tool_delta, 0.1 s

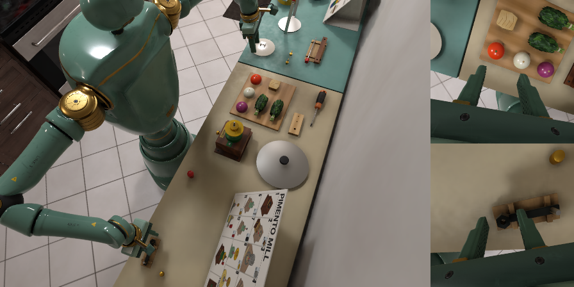R -277 907 50, 23 97 -7, -28 0 -96, 42. L 128 702 787, 22 97 -7, -31 0 -95, 46. Base. Camera 940, -5 90 43, 100 5 0

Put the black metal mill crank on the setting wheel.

R500500500500500500460 L500500500 B500500500
